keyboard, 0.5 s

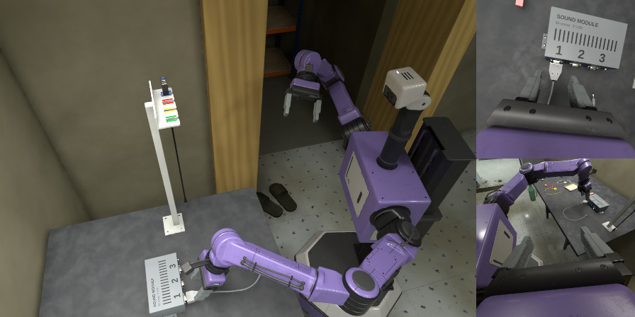R 216 745 927, -16 46 -87, -98 -20 7, 94. L -116 975 425, -43 89 -11, -25 0 97, 53. Camera 1057, 0 72 69, 100 0 0

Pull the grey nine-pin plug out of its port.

L> a4 f8 s1
